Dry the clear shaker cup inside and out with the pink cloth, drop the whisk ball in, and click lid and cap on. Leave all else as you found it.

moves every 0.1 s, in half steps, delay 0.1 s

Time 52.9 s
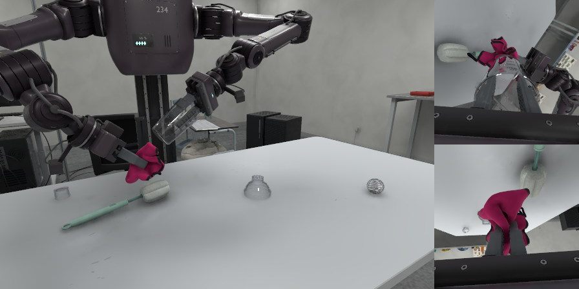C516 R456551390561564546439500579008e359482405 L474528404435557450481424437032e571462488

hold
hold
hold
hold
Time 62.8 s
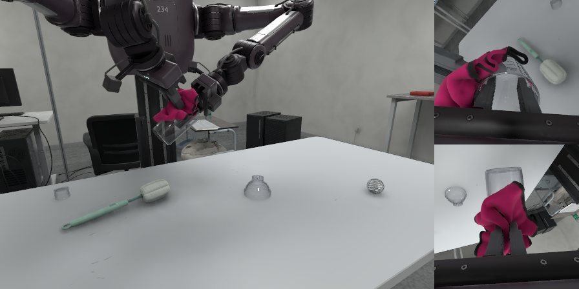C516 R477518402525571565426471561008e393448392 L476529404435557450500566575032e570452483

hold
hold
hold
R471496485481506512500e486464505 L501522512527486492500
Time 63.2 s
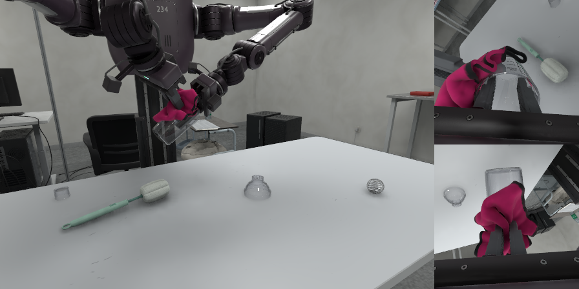C516 R477518402525571566426470560008e394448392 L475529404435557450502567575032e570452483

R437492470463512523500e462440509 L504550522554470484500
R407512480455514527500 L506572531560462480500
R387544500455514527500 L508584537557460476500
R382558510455516524500 L510588540555456476500
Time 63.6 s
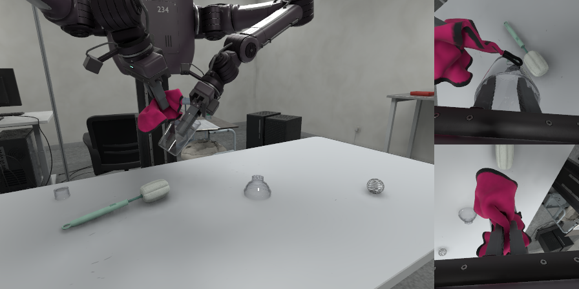C516 R466519398518587546434475571008e384440393 L477538408449576461492541591032e566449473

R386554509454516522500 L511586537551452474500
R399548509453516521500e449496516 L511582534547452469500
R416538506456516518500e472482513 L512572529543450467500
R452520503471510512500 L511558522536452468500
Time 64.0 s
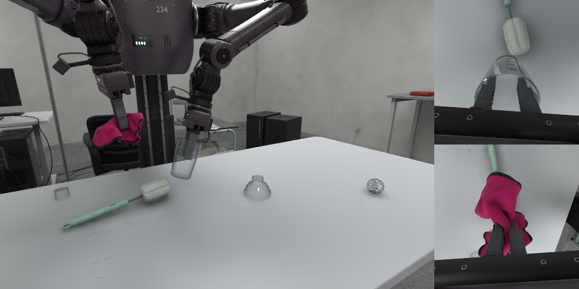C516 R441531399505599512446492584008e368440397 L479558415477596482464509593032e554452454

L509544516528460471500
L506532508515476481500
R501498502 L504524505507490492490
L501514504502498499490
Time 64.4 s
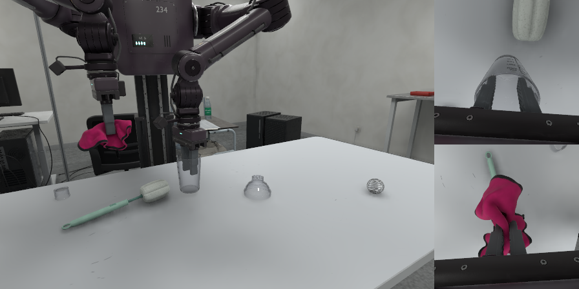C516 R435534399500600500450500587008e367438398 L481568418500600499440500580032e539458441

L501504504498500501490
L500500503498502501490
R501500502
L500498500500500500500
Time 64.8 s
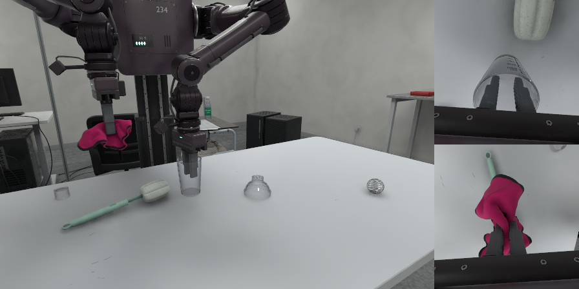C516 R435534400500600500450500587008e367438398 L481570419500600500439500579022e538460441

Le495494496
hold
hold
hold
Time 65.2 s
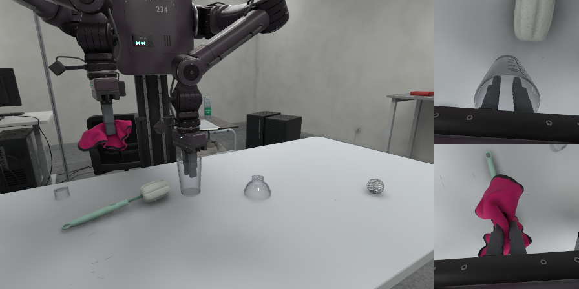C516 R435534399500600500450500587008e367438398 L481570418500600500439500579018e538459440

hold
L501500502500500500503
hold
L500490503
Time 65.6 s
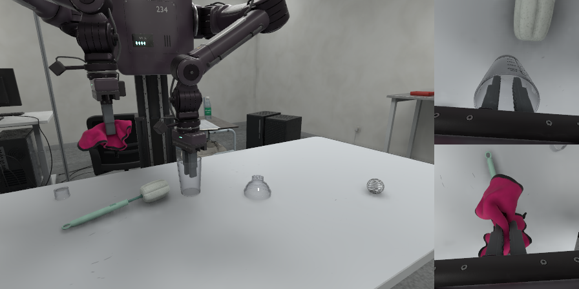C516 R435534400500600500450500587008e367438398 L481570418500600500439500579018e538459441

R501498502497502500500 L501470504
L502452503
L501442502
L501442502500500500539
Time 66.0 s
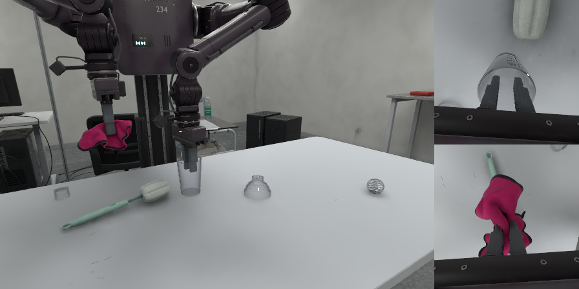C516 R435534399500600500451500587008e367438398 L481565419500600500439500579021e539455441

L500454500
L500470500495500506540
L498488501483500521540
L500496503474500532536
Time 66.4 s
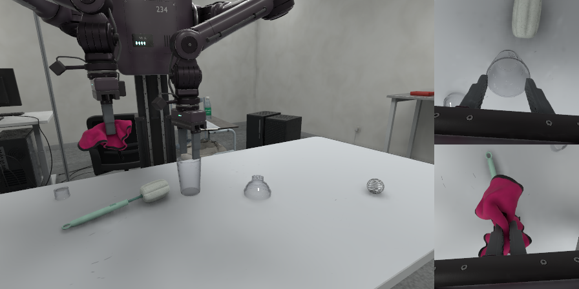C516 R435534399500600500451500587008e367438398 L481555418498600498439500579064e542450444

L505498506472500536500
R514502509 L505498506473500538500
R542512519 L502500506473500538500
R572520526 L501506504471500537500
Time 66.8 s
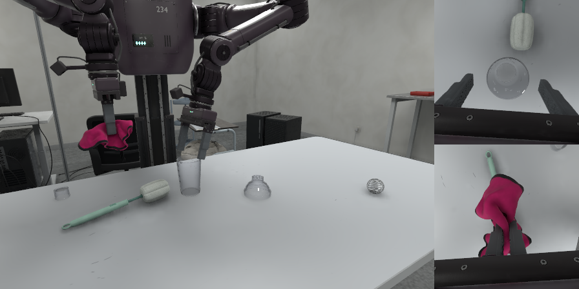C516 R436534400500600500451500587008e368438397 L481554419473594479439500579100e560454462

R593526533 L502516503471500537500
R602528538e614520484 L500528500471500537500
R605528539e618518496 L495540496471500537500e509560561
R598528536e608522503 L491546494471500537500
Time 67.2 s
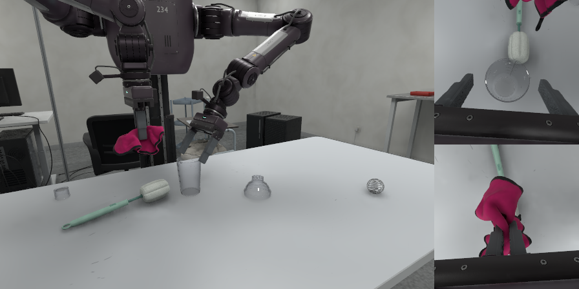C516 R455540406499600500451500587008e389442393 L481558419449577461439500579100e569463482

R583524533e590524509 L491546494471500537500
R557516522e563516510 L489544496471500537500
R526506511 L486544495471500537500
L488538497471500537500
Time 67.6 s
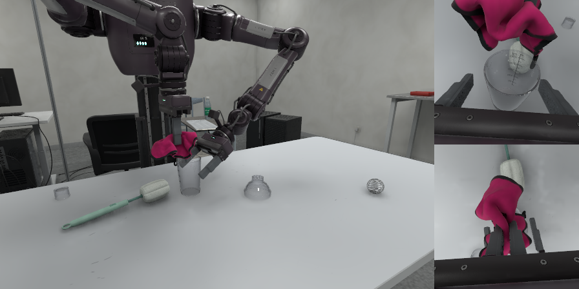C516 R474545413499600499451500587008e409446394 L480568417431550447439500579100e567477487

L489528498472500536500
L493516500476500528460
L496508501486500515460
L498502501496498505460
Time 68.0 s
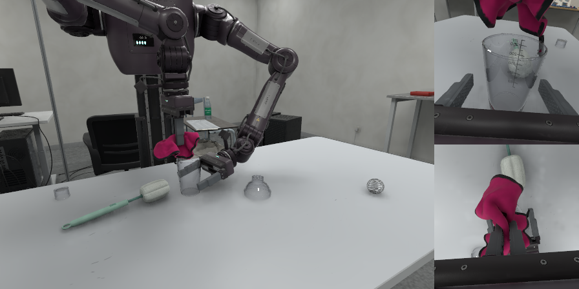C516 R474545413500600499451501587008e410446394 L479574417422520441439500580100e559493487

hold
L497498502502500499460
L497498500500500500467
L497500500500500500500
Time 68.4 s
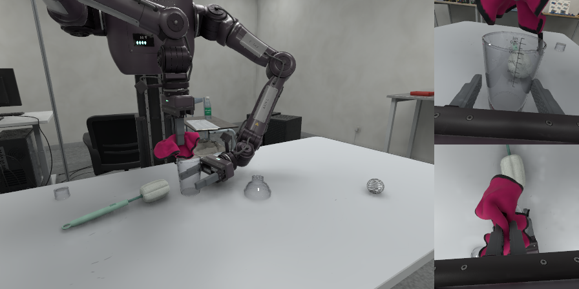C516 R475545413500600499451500587008e410446395 L479574417422517440439500579067e558495487

hold
hold
hold
hold
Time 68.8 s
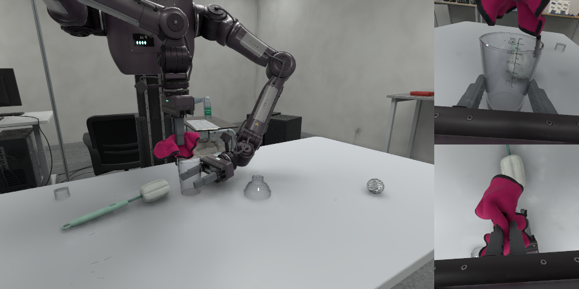C516 R474545413500600499451500587008e410446395 L479574416422517440439500579061e558495487

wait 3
R496500498
hold
hold
R496498501
hold
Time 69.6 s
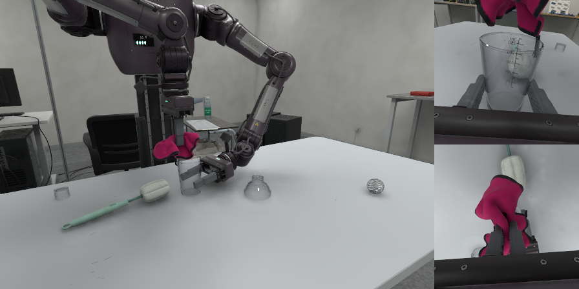C516 R474545413500600499451500587008e410446394 L479574416422517440439500579061e558495487

hold
hold
hold
R497530500
R496558498500502500500
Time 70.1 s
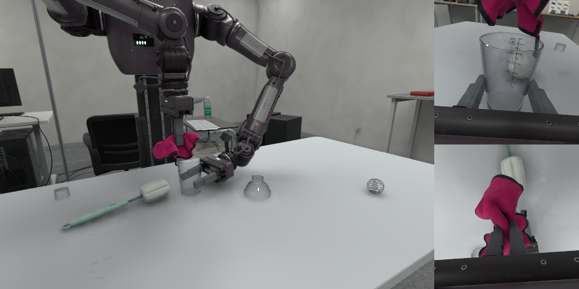C516 R474546413500600499451501587008e410446394 L479574416422517440439500579061e558495487

R496558498500514500500
R495538504499526498500
R489518526499530498500
R486504548499530498500
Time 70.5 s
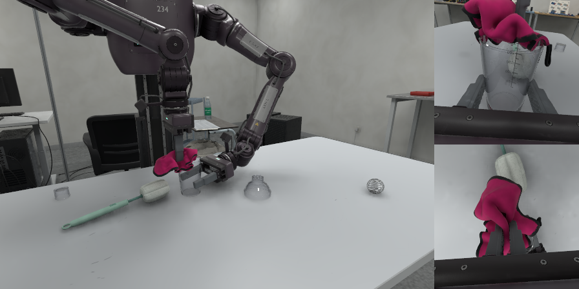C516 R473557413500600500462500592008e411453394 L479574416422517440439500579061e558495487

R500502556500530500500
R518502554500530500500e536514511 L498500501
R539502541502530499500
R551502527502530499500
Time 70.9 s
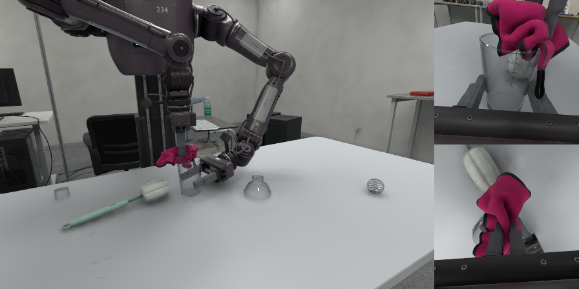C516 R476557424500600499483501599008e414457395 L479574417422517440439500579061e559495487

R554502504503530500500 L497500500502500499500
R551502484502530499500
R539502463500532500500
R523502447500532500500
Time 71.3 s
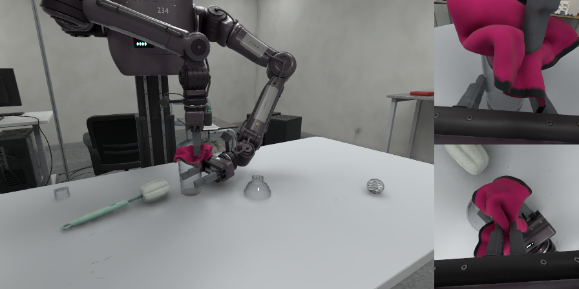C516 R487556423500600500505500600008e423460399 L479574417422517440439499579061e559495488

R500502444500530500500
R479502446499530498500
R459500459499530498500e459498483
R445500474500530500500
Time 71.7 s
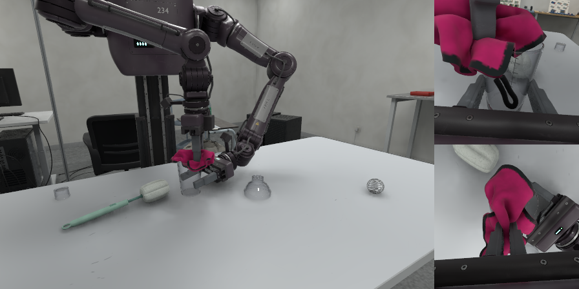C516 R486557412500600500528500596008e420461398 L479574416422517440439499579061e559495487

R441502495500532500500
R442502516500532500500
R453502538500530500500
R471502547500528500500e492508499
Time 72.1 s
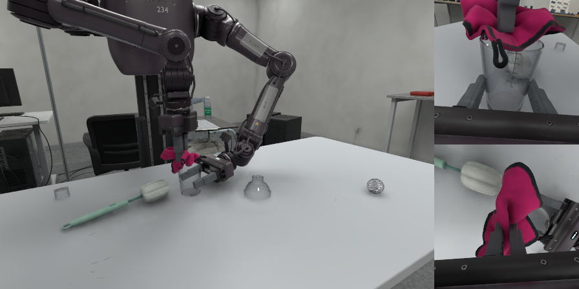C516 R475557412501600500549500587008e409461394 L478574416422517440439500579061e559495487

R515496536501518502500e536486508
R551498517501504502500e562482516
R544522505500482500500e549498515
R516552501500462500500 L498500501
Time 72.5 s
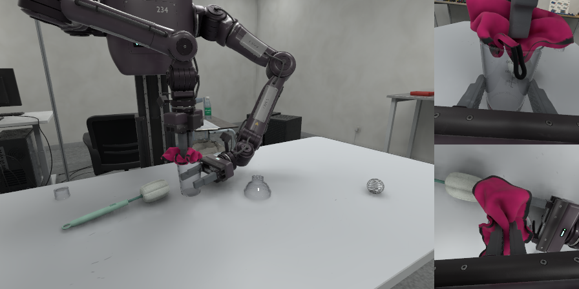C516 R480557418500600500555500583008e414460396 L479574416422517440439500579061e559495487

R498562501499438498500
R496558501499416498500
R502548496500404500500
R507536492500398500500
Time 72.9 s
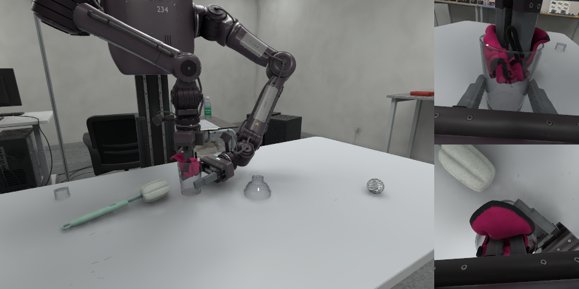C516 R480570418500600500507500600007e419463398 L479574416422517440439500579061e559495487

R508520497499396498500
R507504502499394498500
R506498505499394498500e532462513
R506496508502394499500e530466513
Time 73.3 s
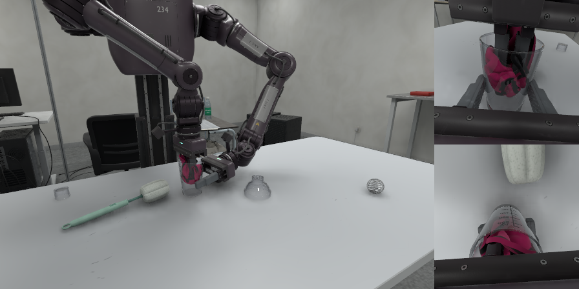C516 R481574417499600499435500576007e425460400 L480574416423517439438500579061e559495488

R504496509502394499500e515486506
R502496509500394497500e504496502 Le498500494
R500496510502394499500e501498502 Le497500492
R497496510500394500500e504498502
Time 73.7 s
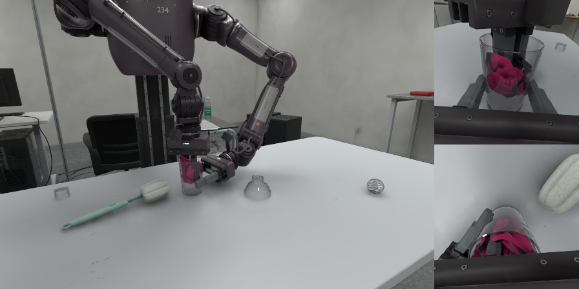C516 R481574418500600499400500508007e427455401 L480574417422517440439500579061e559495488

R494498509500394500500e504498502
R494498509502394499500e502496499
R495498506502394499500e500496500
R492498503500394500500e500498500
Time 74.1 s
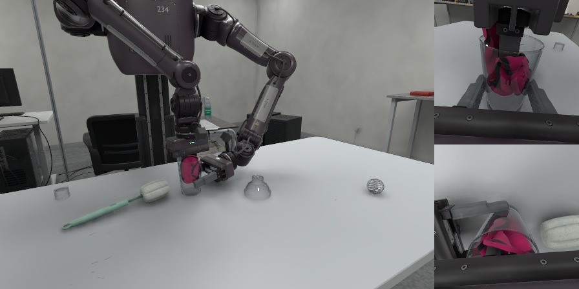C516 R480574418500600499424500435007e427454401 L479574417422517440439500580061e559495487

R491498502501394502500e500498500
R493500500501394502500e499504498
R496500501498394501500e500506500
R496500498498392501500e504502502
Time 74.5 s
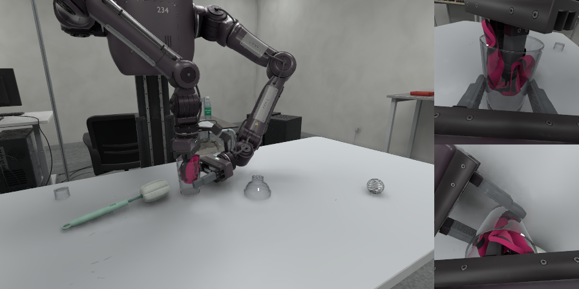C516 R480574417501600500492500400007e427454401 L478574417422517440439500580061e559495487

R496500498500392503500e504500502 Le498500497
R498498497501394502500e503502500
R499498498500394500500e502504499
R499500498498392501500e505504504
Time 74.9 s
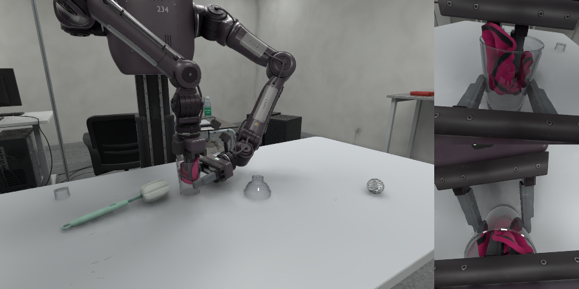C516 R481574417500600500565500424007e427454401 L478574416422517440439500579061e558495487

R500500500498394501500e508502504
R500498500498408501500
R496484495499480498500
R491472492499560498500
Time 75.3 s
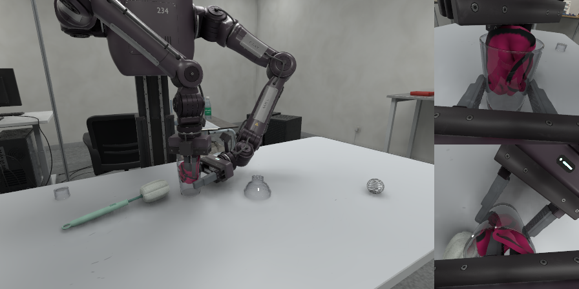C516 R482573417500600500598500479006e429453402 L478574416422517439439500579061e559495487

R485474494500598500500
R482482499500606500500
R484488505500608500500
R487492510501608502500
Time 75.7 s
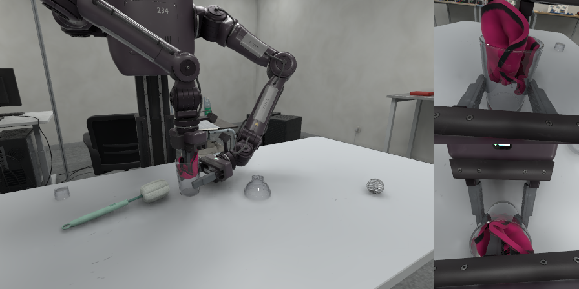C516 R480569417501600500561499421007e422456398 L478574416422517440440500580061e559495487

R492492513501608502500
R497492512501608502500
R503492510501608502500e497524502
R506492508500608500500e504520505
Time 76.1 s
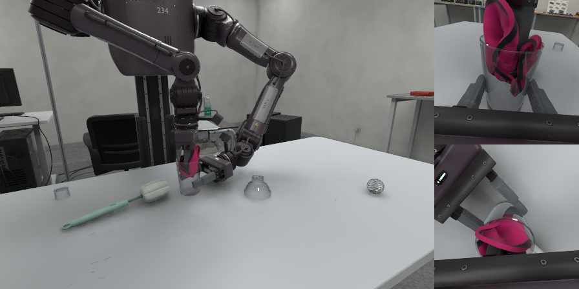C516 R480568418500600500486500401007e418464397 L478574417421517441440500580061e559495487

R507490502500610500500
R506490498500610500500
R505490494500610500500
R501484492502606499500e496498498
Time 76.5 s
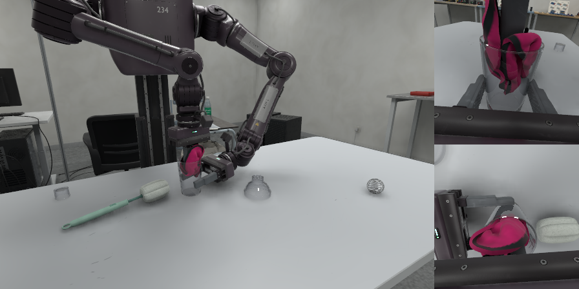C516 R481566418500600500419499441007e417469398 L479574417422517440439500579061e559495487

R495450496500594497500e497450490
R491412502499580498500e495418486
R491392502500572500500e496404491 Le499500498
R491392492500572500500e493398498
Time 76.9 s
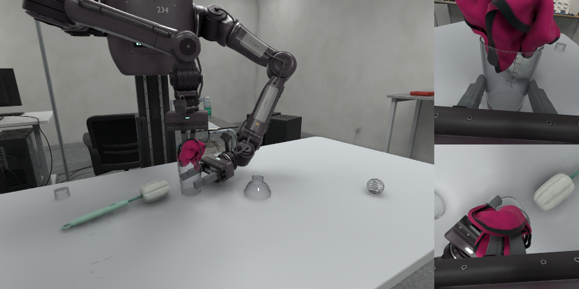C516 R481554417501600500400501503007e416461396 L479574416422517440439500579061e559495487

R488412471500572500500e487404502
R484436459501566502500e481422505
R487464472503542500500e488460504
R494486489e493486500
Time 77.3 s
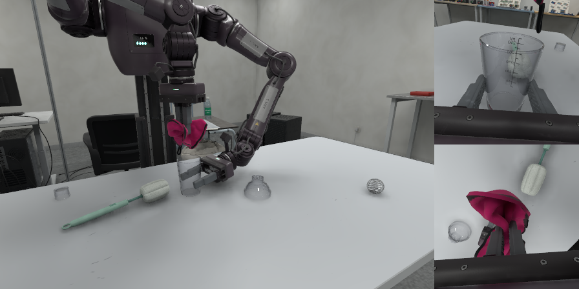C516 R479537411500600499413500549007e412441396 L479574417422517440439500579061e559495487

hold
hold
hold
hold
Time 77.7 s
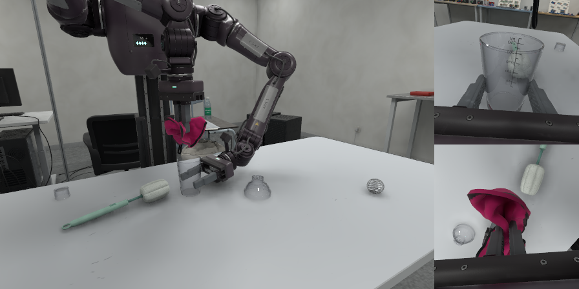C516 R478536410500600500414500551007e411439396 L479574417422517440439500579061e559495487

R486504465500534500500 L498500501500500500539
R474508427500566500500
R464512399500578500500
R461514386500578500500
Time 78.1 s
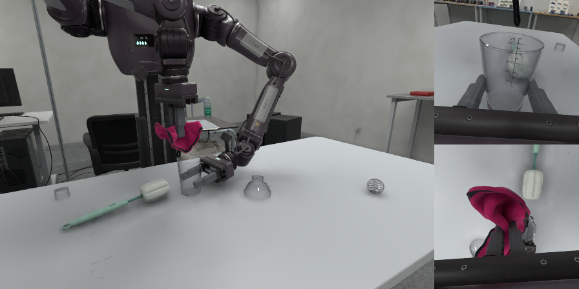C516 R475538400500600500434500575007e408441395 L479574417422517440439500579062e558495487

R462514383500576500500
R463518385500578500500e484522495
R465536394500578500500e498530497
R469556406497576500500 L500494503502500496500
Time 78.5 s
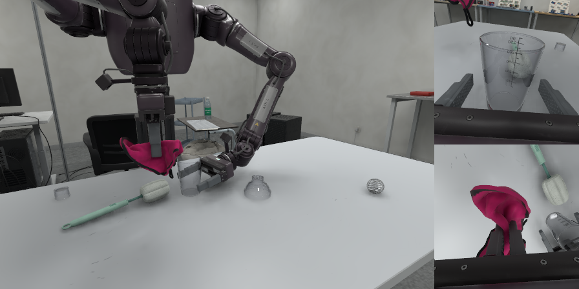C516 R467542374500600501488499599007e401446393 L479574416422517440439500579100e558495487

R477578437497576500500 L508476507514500479500
R488594464499574498500 L520452513528500464500
R495604486500564500500 L530428523533500457500e559384548
R497604500498550501500 L531416531535502456500e544394565
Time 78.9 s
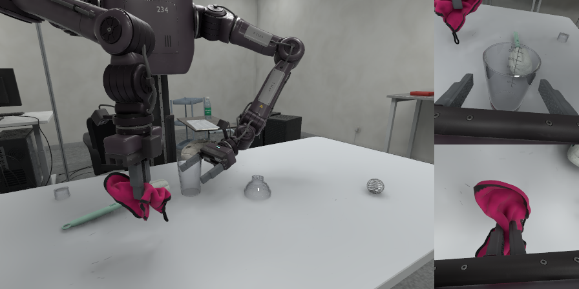C516 R463561361500600501542499591007e402458393 L482568418427539444438500579100e565483488

R500592507497528500500 L530420533536502455500
R501576504499508498540 L525436526533502457500
R500544503499500498540 L515464514521502471500
R500514500499500498540
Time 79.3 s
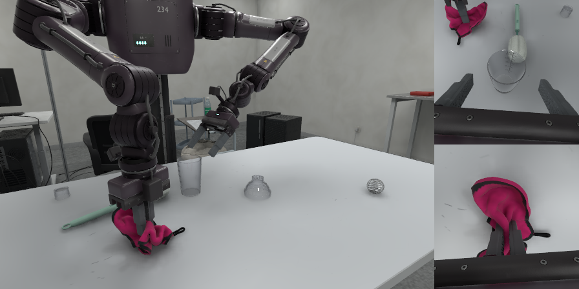C516 R463579362499600501557500582007e409472396 L488552424444571457439500579100e572464500

R501500502499500498540
R500496503499500498538
R498496504
hold
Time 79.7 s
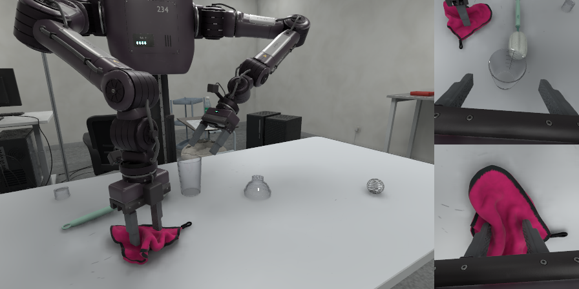C516 R463580361500600500557500582047e409473396 L489552424446573459439500579100e572463499

hold
hold
hold
hold
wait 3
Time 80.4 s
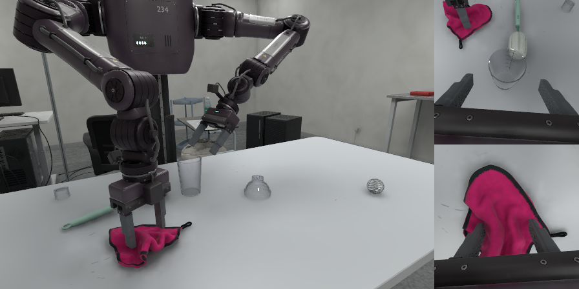C516 R463580362500600500557500582066e408473396 L488552424446573459439500579100e572463499

hold
R497498502 L497500500
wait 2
L497498502
R497494502 L504496502502496499500
R498476501 L536492498513478498500
